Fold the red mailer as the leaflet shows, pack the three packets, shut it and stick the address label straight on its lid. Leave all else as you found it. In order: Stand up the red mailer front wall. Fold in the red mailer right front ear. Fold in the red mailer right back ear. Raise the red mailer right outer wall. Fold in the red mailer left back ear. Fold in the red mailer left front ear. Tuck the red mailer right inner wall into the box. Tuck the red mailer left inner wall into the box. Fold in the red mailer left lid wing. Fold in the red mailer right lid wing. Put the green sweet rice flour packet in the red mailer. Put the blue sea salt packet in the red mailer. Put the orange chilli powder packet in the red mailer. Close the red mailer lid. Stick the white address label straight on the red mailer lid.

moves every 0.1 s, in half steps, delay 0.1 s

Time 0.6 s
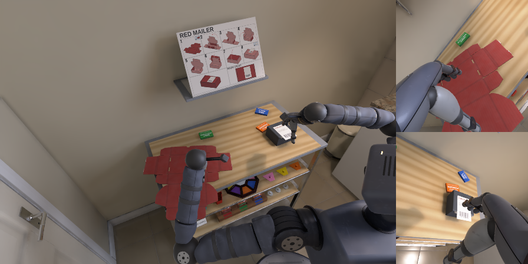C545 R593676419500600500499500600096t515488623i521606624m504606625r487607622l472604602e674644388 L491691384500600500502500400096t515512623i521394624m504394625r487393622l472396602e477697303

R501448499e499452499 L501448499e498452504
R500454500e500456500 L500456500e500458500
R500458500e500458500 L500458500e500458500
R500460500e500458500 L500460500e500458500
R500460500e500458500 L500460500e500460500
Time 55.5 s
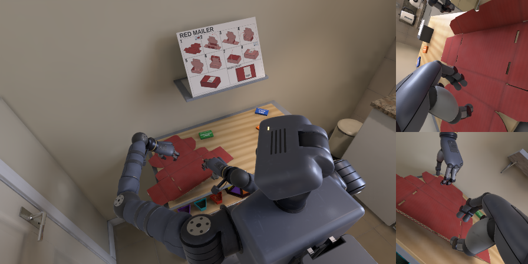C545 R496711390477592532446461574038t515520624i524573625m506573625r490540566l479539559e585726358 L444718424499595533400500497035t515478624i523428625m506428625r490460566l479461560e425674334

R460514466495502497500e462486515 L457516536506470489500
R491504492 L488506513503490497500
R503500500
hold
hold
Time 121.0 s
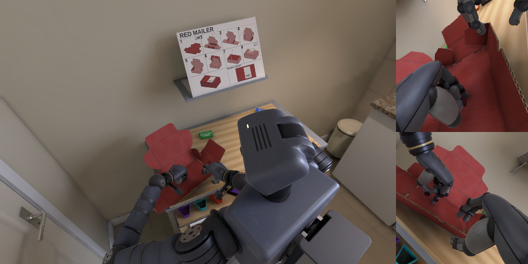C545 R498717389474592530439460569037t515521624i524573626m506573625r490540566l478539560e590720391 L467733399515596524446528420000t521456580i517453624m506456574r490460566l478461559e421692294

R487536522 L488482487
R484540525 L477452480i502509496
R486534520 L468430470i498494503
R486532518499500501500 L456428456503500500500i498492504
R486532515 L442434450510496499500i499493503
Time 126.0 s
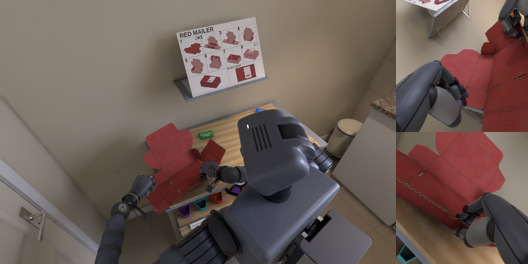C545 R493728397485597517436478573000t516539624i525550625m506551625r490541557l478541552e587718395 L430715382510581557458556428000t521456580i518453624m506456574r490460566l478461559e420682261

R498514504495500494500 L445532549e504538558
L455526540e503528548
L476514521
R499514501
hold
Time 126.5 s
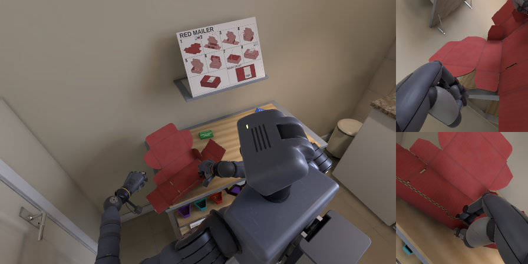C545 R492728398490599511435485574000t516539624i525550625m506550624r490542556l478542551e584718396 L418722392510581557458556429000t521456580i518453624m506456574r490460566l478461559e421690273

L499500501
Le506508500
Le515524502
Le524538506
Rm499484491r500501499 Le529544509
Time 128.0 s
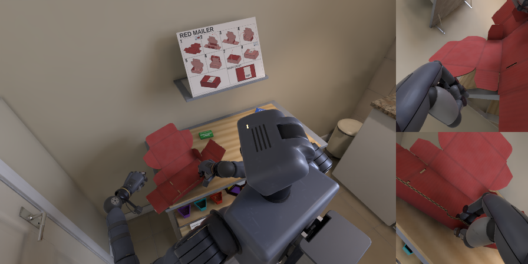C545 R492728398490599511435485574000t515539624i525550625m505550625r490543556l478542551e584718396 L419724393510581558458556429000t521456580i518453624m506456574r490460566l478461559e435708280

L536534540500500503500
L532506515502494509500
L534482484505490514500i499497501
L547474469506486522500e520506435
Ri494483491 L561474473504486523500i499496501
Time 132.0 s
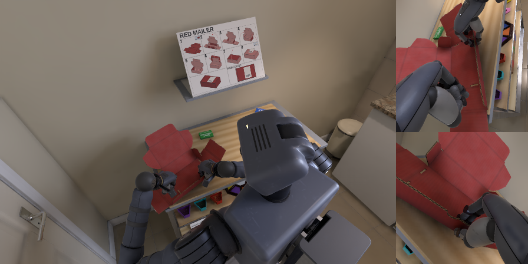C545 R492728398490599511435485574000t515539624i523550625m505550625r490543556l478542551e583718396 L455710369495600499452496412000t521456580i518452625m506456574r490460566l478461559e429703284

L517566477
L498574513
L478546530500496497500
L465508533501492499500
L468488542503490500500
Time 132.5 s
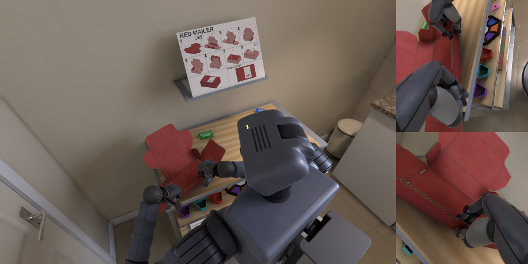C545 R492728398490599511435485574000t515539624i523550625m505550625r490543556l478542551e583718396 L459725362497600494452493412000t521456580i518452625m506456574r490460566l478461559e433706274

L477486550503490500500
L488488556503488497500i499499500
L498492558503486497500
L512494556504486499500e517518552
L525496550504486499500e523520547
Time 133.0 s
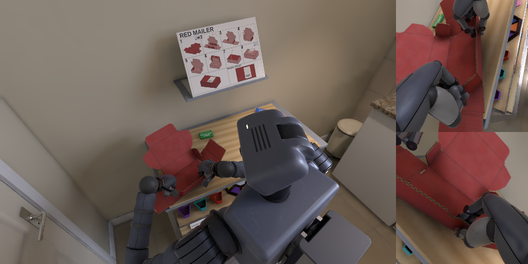C545 R492728398490599511435485574000t515539623i523550625m505551625r490543556l478542551e583718396 L454722373499600496460496408000t521456580i518455624m506456574r490460566l478461559e433707285

L537498542504484499500
L543502531504484499500
L547506517507484499500
L548508506507484499500i499496501
L547510496504484499500
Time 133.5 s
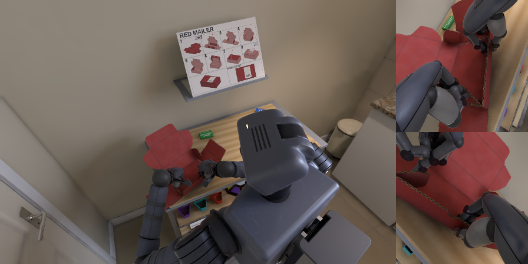C545 R492728398490599511435485574000t515539623i523550625m505550625r490543556l478542551e583718396 L464722384500600501475501403000t521456580i518455624m506456574r490460566l478461559e440712294

L542510490503488500500i499496501
L525508492501492499500i499495502
L501502499500500500500
L478490509497508500500i499495502
L457480514496514501500
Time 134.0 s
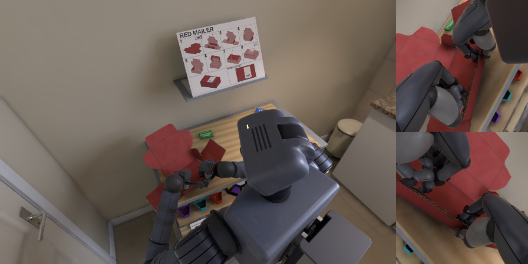C545 R492728398490599511435485574000t515539624i523550625m505550625r490543556l478542551e584718396 L472723382500600504484504401000t521456580i517452625m506456574r490460566l478461559e445716293

L450472507494516500500
L452466494494514500500
L465458485496512501500i501504499
L480458483499508501500
L489474491499504501500
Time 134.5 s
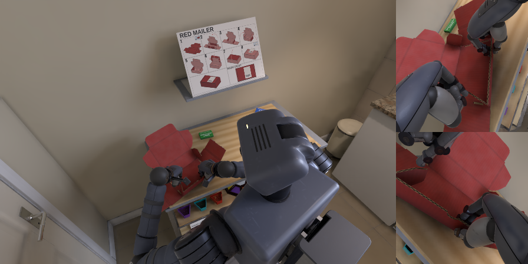C545 R492728398490599511435485574000t515539624i523550625m505550625r490543556l478542551e584718396 L462715382500600499472499404000t521456580i517449625m506456574r490460566l478461559e436709295

L496492498
hold
hold
hold
hold
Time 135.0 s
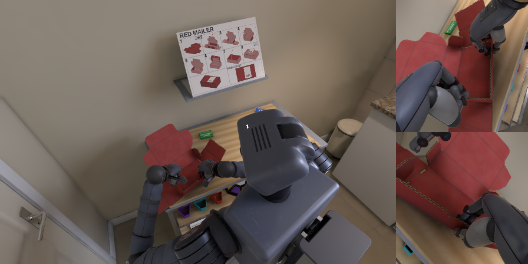C545 R492728398490599511435485574000t515539624i523550625m505550625r490543556l478542551e583718396 L460711380499600499470499405000t521456580i518452625m506456574r490460566l478461559e434707296

L498502504
L497502505
hold
hold
hold
R500512503496500496500 L472488498500502497500
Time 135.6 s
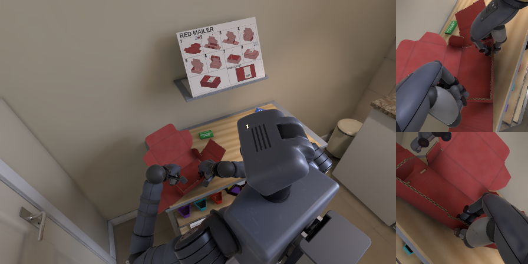C545 R492728398490599511435485574000t515539624i523550625m505550625r490543556l478542551e583718396 L460711381499600499470499405000t521456580i518452625m506456574r490460566l478461559e434707296

R499510501493502493500 L447480494503504495500
R496510504491502490500 L451494487515516478500e500504452
R497512505489500491500 L474518483529528461500
L487534482535534453500
R499512501497502497500 L491544484537534451500
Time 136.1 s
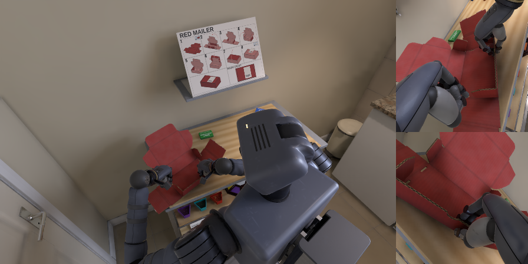C545 R492728398495600505434493575000t515539624i523550625m505550625r490543556l478542551e580718397 L453710379515598509460514409000t521456580i518452625m506456574r490460566l478461559e434708287

L494550487536534450500e554540479
L495548488535532453500
L499528493524522470500
L500510497
hold
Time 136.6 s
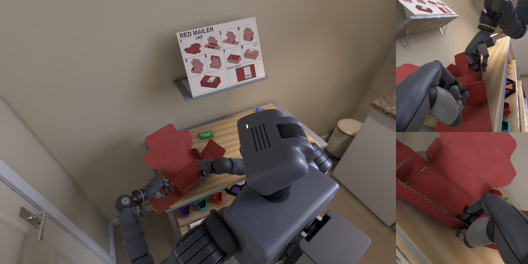C545 R491728398496600504435494576000t514539624i523550624m505550625r490543556l478542551e580718397 L453720376557578526453557433000t521456580i518452625m506456574r490460566l478461559e446716281

hold
hold
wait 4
Lt502498501i499494502m500500501
Lt513487507i498469504m499501515r500501506l500500501
Lt526472508i501436496m497471545r499493531l500502513
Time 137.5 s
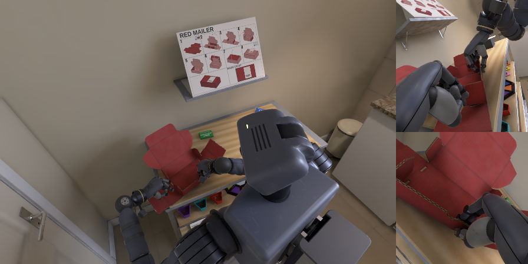C545 R491728398496600504435494576000t515539624i523550625m505550625r490543556l478542551e580718397 L453720376557578526452557433000t521456580i517452625m506456574r490460566l478461559e446716282

Lt530461502i506420477m497418543r495453552l492479540
Lt523458490i510437470m499399512r493402527l484435537
Lt510467484i509467476m501427484r494411501l480420510
Lt498480486i505489489m501472483r497450482l489444488
Lt499493493i502496495m500490491r500487490l498476484
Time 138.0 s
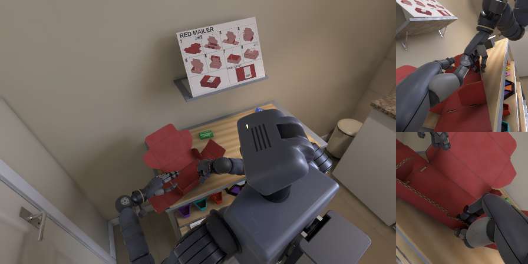C545 R491728398496600504435494576000t515539624i523550625m505550625r490543556l478542551e580718397 L453720376557578526452557433029t560404581i525362604m504359613r483373612l462403603e446716282

Lt497497498i501497496m500493493r500492492l501492492
L497512521i500496496l501495495
L492530558t498500501
R500512503 L488544586t499500501i500497496
L487548594i500497496
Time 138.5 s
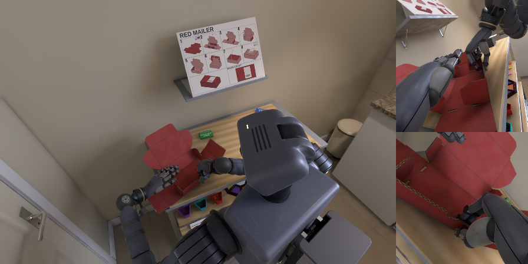C545 R491728398496600504435494576000t514539624i523550625m505551625r490543556l478542551e580718397 L453722378557578526452557433028t556396574i527359600m504347602r483356598l460377585e446717287

L493544573i500498498
L496534535i500500499
L498526507t501500500i500501501
R499512501 L497522500
L502518496t499500500
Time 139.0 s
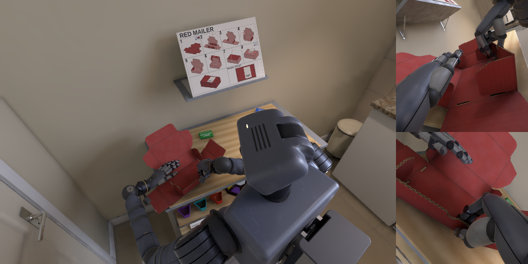C545 R491728398496600504435494576000t515539624i523550625m505550625r490543556l478542551e580718397 L451733395557578526452557434030t556396575i526357597m504347602r483356598l460377585e446716301

L511510488t497499500
L518508478r499500500
L521506476t499499500
L521506476t501500500l500501501
L521508476
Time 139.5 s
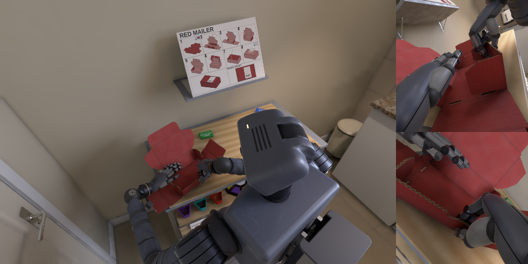C545 R491728398496600504435494576000t514539624i523550624m505550625r490543556l478542551e580718397 L454734392556578527452557434029t554396575i526357597m504347602r482355597l460376584e448718296

L521512476t501500500l500502502
L521514476t502501500
L517518483499500499500t499500500
L507524496504498504500l499502502
L500526506507498507500t499500500
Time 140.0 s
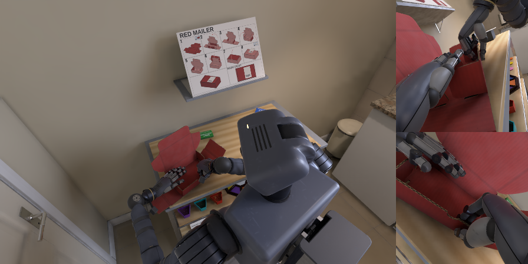C545 R491728398496600504435494576000t514539624i523550625m505550625r490543556l478542551e580718397 L459735386556578527451558434030t557397574i526357597m504347602r482355597l461377585e451720289

L495526507505498509500l499502503
L498526504502498506500t500501501l499502503
Ll499501502
Lt501501502
Rt503535481i495481490 Lt502502503l499501501
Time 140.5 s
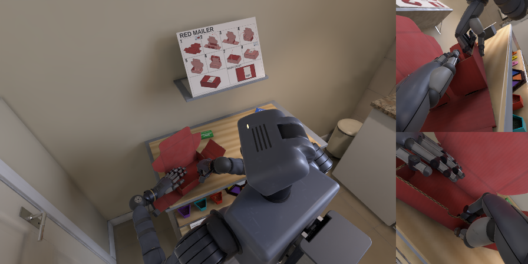C545 R491728399495600505435494576000t515539623i523551625m505551625r490543556l478542551e579717397 L458736387549580535448559438028t551394572i526357597m504347602r482355597l461377585e453721288

Lt503502503l499502502
Lt504503503
Lt506504503l498502502
Ll498501500
L500524500t506504503
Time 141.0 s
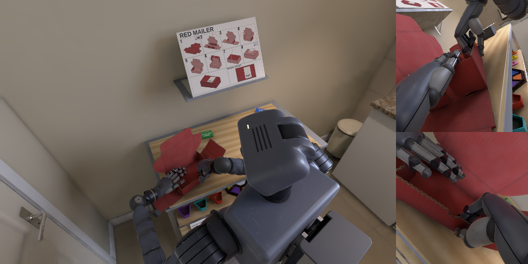C545 R491728399495600505435494576000t514539623i523551625m505551625r490543556l478542551e579718397 L458736387549580535448559438028t553395574i526357597m504347602r482355597l461378586e453721288

L499524501
L497526503l497501499
L497526503t503503503l497501499
L497526503t503503502l497501499
Lt503503502l497500498
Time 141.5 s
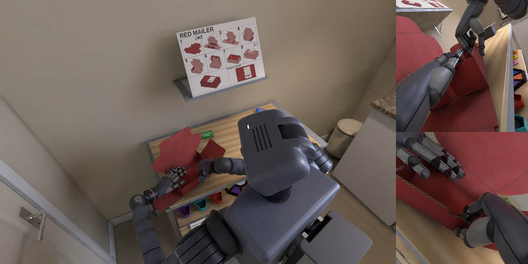C545 R491728399495600505435493576000t514540623i523551625m505551625r490543556l478542551e579718397 L458736388549580535448559438031t557397575i526357597m504347602r482355597l460378587e452721288

Lt501502502l497499497
Lt502502502l497499496
Ll497498495
R501510499t502520492i497489495m500490495 Ll498498495
R503504497t500502500i500499500m500499500 Ll498499496
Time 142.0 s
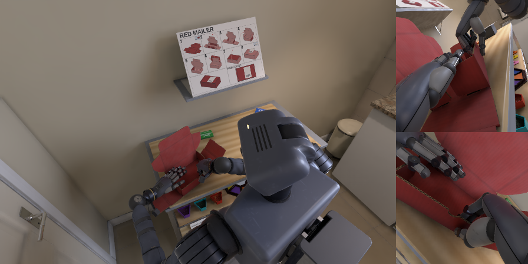C545 R491728399495600505435493576000t514540623i523551625m505551625r490543556l478542551e579718397 L458736388549580535448559438031t557397575i526357597m504347602r482355597l459375583e452721289

R503502497t500498500i500501500m500501500 Lt501501502l498499496
Rt500497500i500501499m499501499 L501524499t500501502l498499496
Rt500496500i500502499m499502499 Ll499499495
Rt500493500i500506499m499507498r500499502l500499501 Lt501502502l499499495
Rt500488500i501514499m500514498r500498505l501498503 Lt502502502l499499496
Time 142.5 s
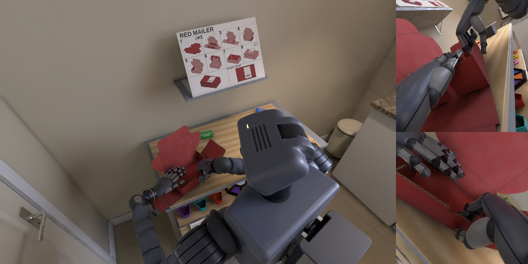C545 R492728398496600504435494576005t515536624i524557625m505557626r490543556l478542551e579718397 L457737388549580535448559438030t556396574i526357597m504347602r482355597l458372578e452721289

R501504499t500491501i500513500r501496506l501498506 Lt501502502l500502501
Ri500507501m501506501r500498508 Lt502502502l500503505
Rr500500507 Lr501500500l501503505
Rt501499500i500499500r500501508l500500502 Ll501502504
R498482504r500500507l500500502 Lt504502502l501502504
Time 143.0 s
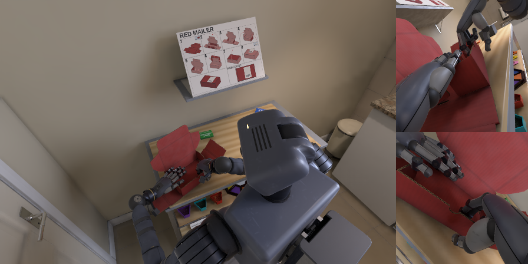C545 R492727398496600505435494576028t514526624i524569626m506569626r490540564l479540557e579717397 L457737388550580534449558437029t554396574i526357597m504347602r482355597l459374578e452720289

R500440506r500501507 Ll500502504
R512420519501488504500r500500501 Ll500503505
R528430534505472512500r500500497 Lt504503501
R548454554507458517500r500500496 Lt504502501l499503505
R560470567509448522500 Lt504502501l499503504
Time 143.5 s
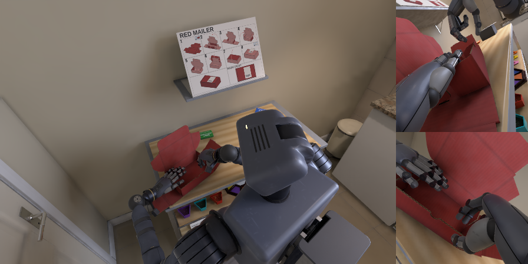C545 R495712403490599506426489566028t515525624i524568625m506569626r490540568l478540559e579714402 L457737388549580535449559438030t555396574i526357597m504347602r483355597l460375581e452721289

R565478573511442525500 Ll499503504
R565478573511440525500
R558480569510446523500
R549484564507454523500 Ll499503503
R542488559507458520500 Ll499503504
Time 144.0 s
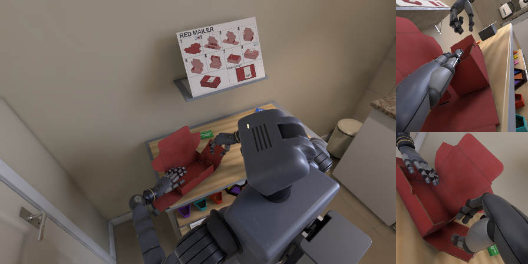C545 R512706420467594505408467520028t515525624i524568625m506569626r490540566l478540559e623694408 L458737388549580535448559438030t557396574i526357597m504347602r483355597l460376583e452721289

R536494562503462519500e543456494 Ll499503504
R530500564499464517500e504518486
R525506561497462518500e474554486 Lt502502502l499504505
R524518564497456521500e449562497
R524536567494448524500
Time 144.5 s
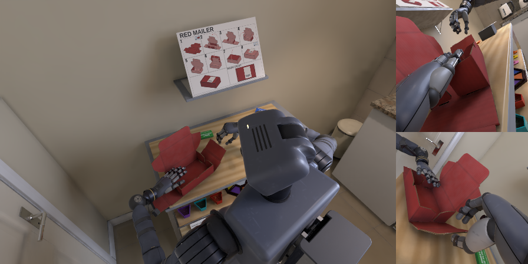C545 R521705436452587492414451488028t515525624i524568625m506569626r490540566l478540559e631687406 L458736388549580535448559438030t557397575i526357597m504347602r483355597l460377585e452721289

R514548552494452524500 Lt502502501l499503503
R498558525495466518500 Ll499502502
R487562501496482511500 Lt502501501l499502502
R481554487498496507500 Lt501501501
R484536488 Lt501501501l499503503
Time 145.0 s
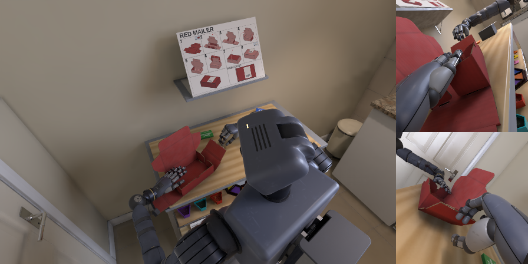C545 R522718443442577473431436467028t515525624i524568625m506569626r490540566l478540559e615700408 L457736388549580535448559438030t556396574i526357597m504347602r483355597l460377585e452721289

R490516495 Lt502501501
R496506501499502499500
Lt503502501
hold
R486506491 Ll498502502
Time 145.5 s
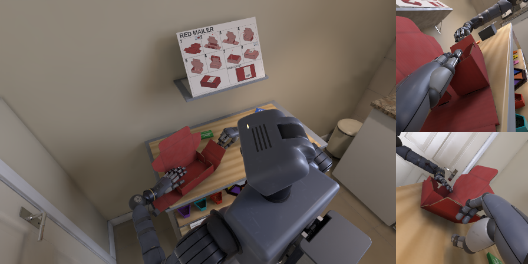C545 R520721442441576473431435468028t515525624i524568625m506568626r490540566l478540559e613703406 L458737388549580535448559438029t555396574i526357597m504347602r483355597l460378586e452721289

R466512474 Ll498501502
R454502466498494504500 Lt502502502
R458482473497484508500m501500500 Ll499502502
R459470478494478511500 Ll499504504
R456468475492476512500
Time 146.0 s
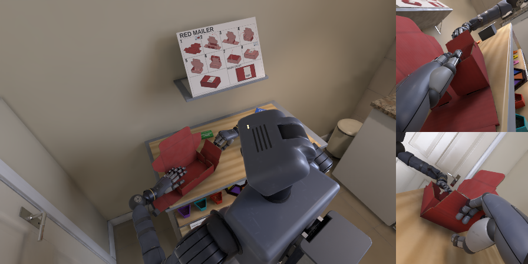C545 R513720435441574469434433465028t515525624i524568625m506568626r490540566l478540559e609705406 L458736388549580535448559438030t555396574i526357597m504347602r483355597l460377585e452721289

R452474470492474509500e446500521 Ll499502502
R450480467494474508500m500500499 Lt502501501
R452488470497480503500 Ll499501501
R459496475503490495500m500501500
R467500478514498485500 Lt503502501
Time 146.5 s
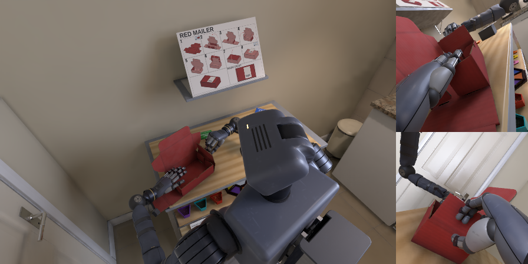C545 R500713426445568452449427455027t515525624i524568625m507568625r490540566l478540559e595706410 L457737388549580535448559438029t555396574i526357597m504347602r483355597l460377585e452721289

R470500478521500476500
R473502481527502468500 Lt504502501
R474504483532502464500i500502501 Lt504502501
R478510485533500462500
R482516489534500460500i500503501 Ll499502503
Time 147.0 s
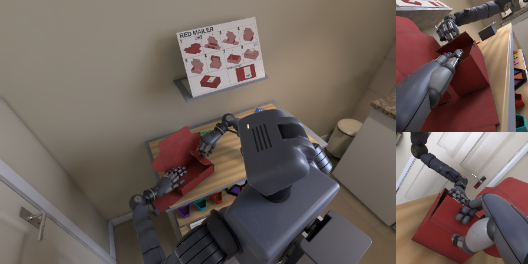C545 R495714421465589471433455441026t515525624i523566625m507568625r490540566l478540559e592701416 L458737388549580535448559438030t556396574i526357597m504347602r483355597l460377584e452721289

R489522494532500464500i501504501
R492526497527500471500 Ll499503504
R494530500518500478500 Ll499503503
R496532501512500484500m499500501 Ll499504504
R496534501508500491500i500499500
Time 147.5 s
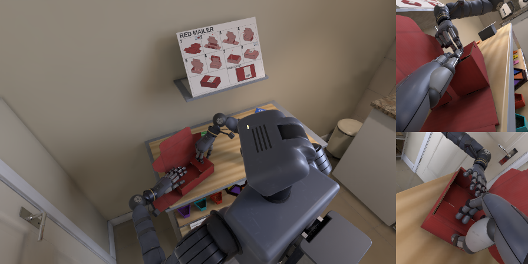C545 R493719420490599492425487435029t515525624i524570626m507568625r490540566l478540559e587694421 L458736388548580535448559438030t556396574i526357597m504347602r483355597l460376584e452721289

R497534503 Lt501501501
R498528504
Ri499499499m500498500
Ri499498499 Ll498502500
Ll498501500
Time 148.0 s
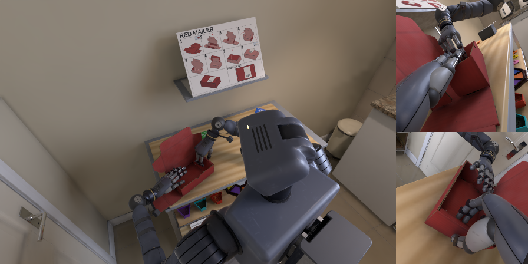C545 R493725420494600496425493434029t515525624i524569626m506569626r490540566l478540559e586695421 L458736388548580536447559439030t556396575i526357597m504347602r483355597l461378587e452721289

Ri500499500m501498500 Ll498501500
R498506504503500495500t500505500i500501500 L500518500t501501500l498501499
R497506503509500486500m500499499 L500508500t500501500l497500498
R499506501514500482500 L500506500l497500497
R500506503515500484500t500504500 L500506500t502501500l498499496
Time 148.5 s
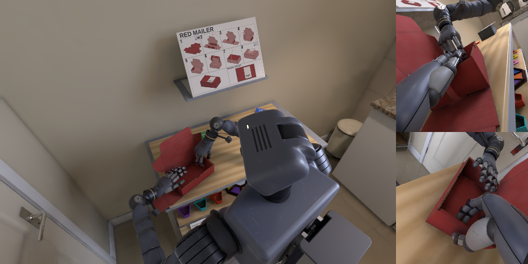C545 R493726420500600500425501434025t515529624i524570625m506569625r490540566l478540559e584694421 L458736388548580535448558438030t556397575i526357597m504347602r483355597l460378587e452721288

R500506503515500484500t500508498i500496499m500495499r500500499 Lt505501500l499498496
R500506500512500484500t502521492i499488497m500488496r500500497l501500498 Ll500497495
R500506500511500488500t504532485i498482495m499481493 Lt502501500l501500501
R501504501506500492500t504532484i498484495m499481492r500500497l501500497 Lt496499501l502500502
R503506503t504533483i498485495r500500497 Ll502501503
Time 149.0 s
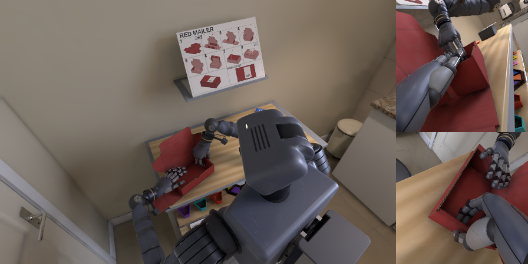C545 R494726421513598512426517435017t515534623i523565624m506566624r490540564l479540557e580691423 L458736388550580533449558437031t560398574i526357597m504347602r483355597l459376582e452721289

Rt504533483m500482493r500500497l500500498 Lt495499501l501501503
Rr500500497l500500498 Lt498499501
Rt504528486i499489497r500501497l500500498 Lt497499500l500502502
Ll500501500
Rt504528486m499487495r500501497l500501498 Ll500501500
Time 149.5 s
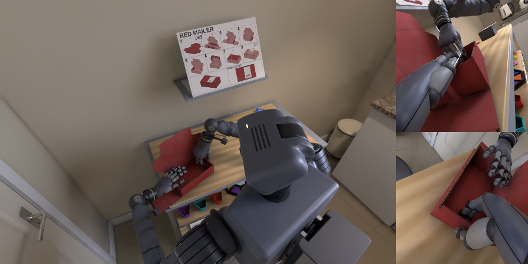C545 R494727421514598512426519435004t515540621i523559623m507559622r491541559l479540554e579691423 L458736388550580533449558437030t555396575i526357597m504347602r483355597l460377585e452721289

Lt498499500l500501501
R499502499495500507500t503525488i498490496m499488495r499501498l500501498 Lt499500500
R501502501488500516500t503523490i498492497m499490496e527506497 Ll500502502
R503510503483500520500t503521491i499493498m499491496r499501499l500501499 Ll500501502
R503520503483500517500t503520491r500502499 Lt501500500l500501502
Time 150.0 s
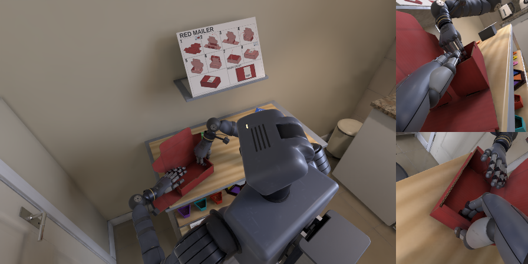C545 R495727421507600507425510435004t516541622i523560624m507559624r490542556l478541551e582692423 L458736388550580533449558437029t552395574i526357597m504347602r483355597l460379586e452721289

R501528501488500511500t502518492i499493498m499491496 Lt502501500l500500501
R500536500494500505500m499492496 Lt501500500l500500499
R500538500t502518492 Lt499500500l500501501
R500538500i499495498m499493497 Lt499500500l500501500
Rt502519492 Lt498500501l500499499
